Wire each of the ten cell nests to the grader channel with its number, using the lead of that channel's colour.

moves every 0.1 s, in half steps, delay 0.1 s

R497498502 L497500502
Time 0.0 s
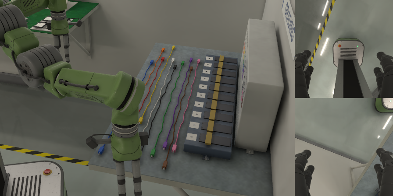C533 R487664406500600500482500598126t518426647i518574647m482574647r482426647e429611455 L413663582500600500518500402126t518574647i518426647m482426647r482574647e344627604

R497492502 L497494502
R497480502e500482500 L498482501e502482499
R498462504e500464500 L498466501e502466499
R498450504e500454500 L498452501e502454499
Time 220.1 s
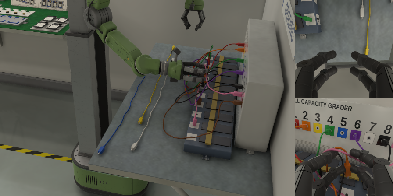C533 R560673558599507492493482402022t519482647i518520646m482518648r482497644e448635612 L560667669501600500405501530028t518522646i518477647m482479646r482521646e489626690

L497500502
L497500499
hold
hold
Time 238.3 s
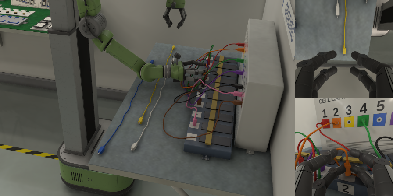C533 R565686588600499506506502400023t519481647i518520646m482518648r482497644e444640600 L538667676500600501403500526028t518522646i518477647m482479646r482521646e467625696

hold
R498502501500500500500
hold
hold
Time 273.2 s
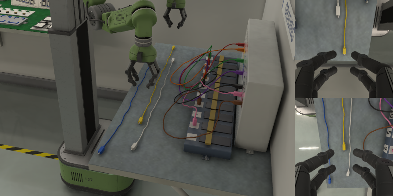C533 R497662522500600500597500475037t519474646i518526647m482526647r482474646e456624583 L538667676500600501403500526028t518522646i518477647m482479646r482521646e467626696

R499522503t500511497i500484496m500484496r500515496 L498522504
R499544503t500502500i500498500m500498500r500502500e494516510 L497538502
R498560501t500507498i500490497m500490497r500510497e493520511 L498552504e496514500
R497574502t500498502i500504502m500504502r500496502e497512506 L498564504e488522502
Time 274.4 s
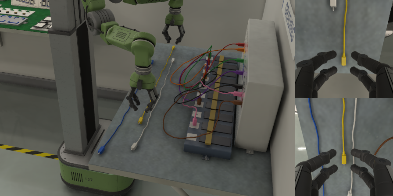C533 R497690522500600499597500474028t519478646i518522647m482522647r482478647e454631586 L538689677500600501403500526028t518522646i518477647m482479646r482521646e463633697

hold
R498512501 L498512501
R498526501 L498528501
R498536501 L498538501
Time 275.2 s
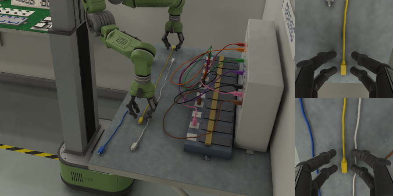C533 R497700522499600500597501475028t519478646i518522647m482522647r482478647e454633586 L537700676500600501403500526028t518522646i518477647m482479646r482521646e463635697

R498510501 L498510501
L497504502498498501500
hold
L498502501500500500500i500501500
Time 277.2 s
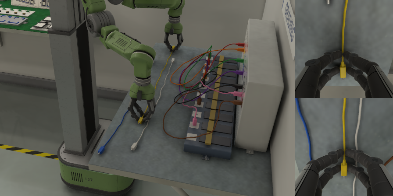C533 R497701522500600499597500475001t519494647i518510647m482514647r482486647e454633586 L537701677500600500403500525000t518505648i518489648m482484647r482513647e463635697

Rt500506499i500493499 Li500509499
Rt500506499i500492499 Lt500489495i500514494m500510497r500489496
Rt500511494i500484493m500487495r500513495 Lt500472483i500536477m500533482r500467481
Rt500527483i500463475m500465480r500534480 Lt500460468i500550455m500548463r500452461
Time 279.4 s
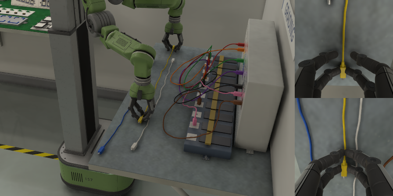C533 R497701522500600499597500475000t519497647i518508647m482511646r482490645e454633586 L537701676500600500403500525023t518520647i518481647m482488645r482509645e463635697

Rt500511491i500475484
Rt500484500i500512500
Ri500512500
hold
hold
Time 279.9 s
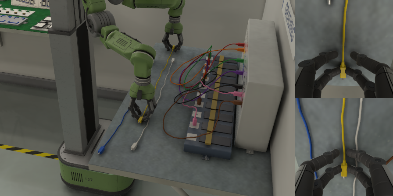C533 R497701522500600499597500475017t519483647i518516646m482511646r482490645e454633586 L537701676500600500403500525023t518520647i518481647m482488645r482509645e463635697

hold
hold
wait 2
R499484503 L498484501
R500466504 L497466499
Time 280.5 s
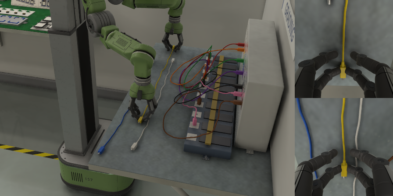C533 R497701522500600499597500475023t519481647i518520647m482511646r482490645e454633586 L537701676500600500403500525023t518520647i518481647m482488645r482509645e463635697

R499442505 L498442497
R498424508 L497424495
R501412506 L497414495
R501410506 L497410495
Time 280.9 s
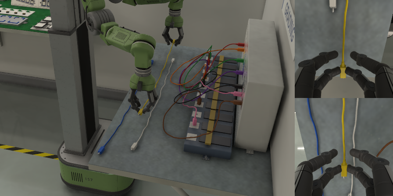C533 R497690523500600499597500475023t519481647i518520647m482511646r482490645e453631587 L537690675500600500403500525023t518520647i518481647m482488645r482509645e463633697

R499414507 L498416497
R499426507 L498426497
R500448504 L498448497
R499470503 L497470499
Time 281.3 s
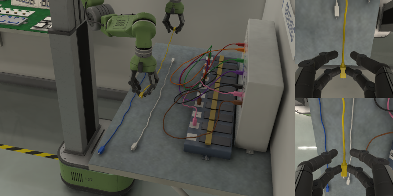C533 R498672524500600499597500475023t519481647i518520647m482511646r482490645e454626587 L537672674501600500403500525023t518520647i518481647m482488645r482509645e465627697

R498486504 L498488501
hold
hold
hold
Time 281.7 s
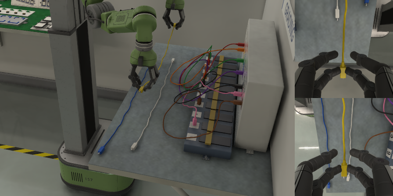C533 R498668525500600499597500475023t519481647i518520647m482511646r482490645e454624586 L537668674500600500403500525023t518520647i518481647m482488645r482509645e466625696

hold
hold
hold
hold
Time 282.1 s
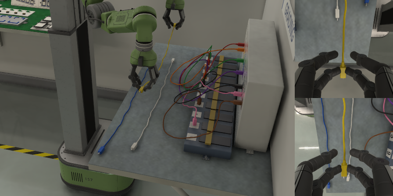C533 R498668525500600499597500475023t519481647i518520647m482511646r482490645e454624586 L537668674500600500403500525023t518520647i518481647m482488645r482509645e466625696

hold
B501498500
B506489500
B513475500
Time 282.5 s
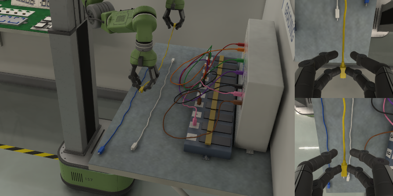C533 R498668525500600499597500475023t519481647i518520647m482511646r482490645e454624586 L537668674500600500403500525023t518520647i518481647m482488645r482509645e466625696

B521462500
B526455500
B527453499
B524456499
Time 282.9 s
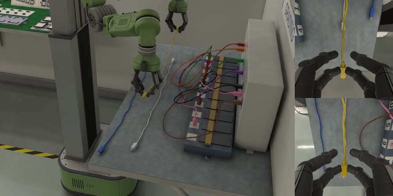C533 R502667510500600499597500475023t519481647i518520647m482511646r482490645e459624570 L540668659500600500403500525023t518520647i518481647m482488645r482509645e470625681

B519465500
B512478500
hold
hold
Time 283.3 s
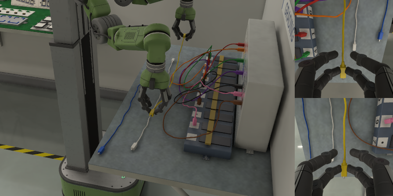C533 R507669490499600500597501475023t519481647i518520647m482511646r482490645e463624554 L546668639500600501403500525023t518520647i518481647m482488645r482509645e474625663

hold
hold
hold
L503498489
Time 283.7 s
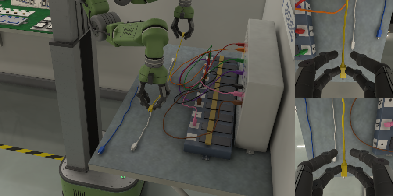C533 R506667494500600499597500475023t519481647i518520647m482511646r482490645e463624554 L545668643500600500403500525023t518520647i518481647m482488645r482509645e474625664

hold
hold
hold
hold
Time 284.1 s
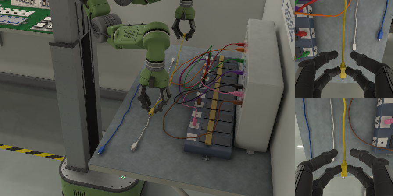C533 R507668491499600500597500475023t519481647i518520647m482511646r482490645e463624553 L546668640500600501403500525023t518520647i518481647m482488645r482509645e475625663

hold
hold
R505496501501500497500 L505496493499502498500
R513490506500498491500 L511490487498506497500
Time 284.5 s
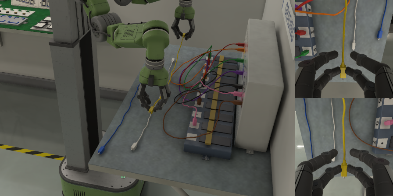C533 R506668492500600499597500475023t519481647i518520647m482511646r482490645e463624553 L546668641500600500403500525023t518520647i518481647m482488645r482509645e475625663

R529480514500498479500 L522484483499512494500
R542472522502498467500 L536480477498518492500
R555468528505498456500 L549478472497526490500
R565468530509498447500 L557474467496530489500
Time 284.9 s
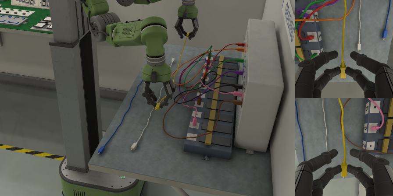C533 R513664495514599500596487476023t519481647i518520647m482511646r482490645e462624555 L551665637504600499406504533023t518520647i518481647m482488645r482509645e479625662

R568472530512498445500 L560476468498530488500
R568474530515498445500 L558478472499530489500
R568478535519498445500 L555482476500530491500
R570480538522498446500 L553482477501528493500
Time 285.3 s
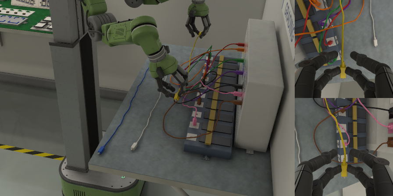C533 R529658501550586508585453475023t519481647i518520647m482511646r482490645e458626559 L564660630511599496416511553023t518520647i518481647m482488645r482509645e490625658

R570484543526500448500 L552484478502528492500
R571486547529500449500 L548484480503530494500
R565490553532500452500 L544486477501532495500
R558494557536502454500e496508509 L537488472502534496500e542500481
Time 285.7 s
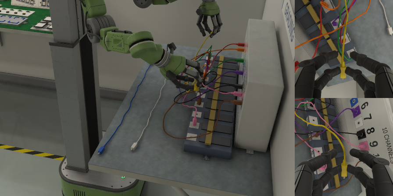C533 R545654511577559522563431464023t519481647i518520647m482511646r482490645e456629562 L576657625514599495430514571023t518520647i518481647m482488645r482509645e500624654

R544498565540504457500 L529490465504536495500
R531500574543508462500 L520492459504538495500
R516506585546510467500 L511494450505542497500
R504510592548510471500 L500498443503544498500
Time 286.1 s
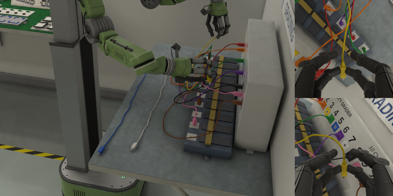C533 R556652524591526532540429442023t519481647i518520647m482511646r482490645e453631567 L583655618515599494452513587023t518520647i518481647m482488645r482509645e508623650

R495516597551512476500e446514551 L494500437503548498500e508496486
R491522597553512479500e466508529 L492504433506550499500e517496470
R490530584553512488500 L498504439507550501500
R493540564551516496500 L502508446506546503500
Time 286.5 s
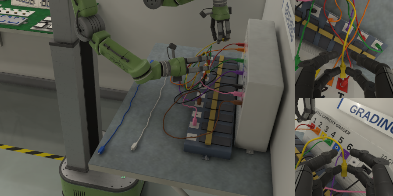C533 R556654544596498528523450417023t519481647i518520647m482511646r482490645e442633577 L583656604514599493486509599023t518520647i518481647m482488645r482509645e512622643

R496552541546516504500 L506516458507542505500
R499560523541516507500 L511518466508536507500
R501560511532514512500 L513518474508528509500
R502560503523510512500 L514516480508520509500
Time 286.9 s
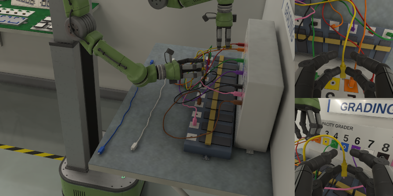C533 R556664553599492514512482402023t519481647i518520647m482511646r482490645e434633577 L584659594508600495517503598023t518520647i518481647m482488645r482509645e518619637

R503550501515506510500 L512514484504512507500
R501538502508504507500 L509512488503506505500
R499522503 L503506494
R498512504 L501502497
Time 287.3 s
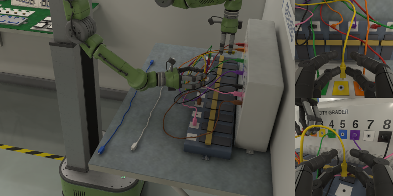C533 R556676553600498508508495400023t519481647i518520647m482511646r482490645e435634575 L587663590501600499527500596023t518520647i518481647m482488645r482509645e523615632

R499502503
R498500501 L498498501
hold
hold
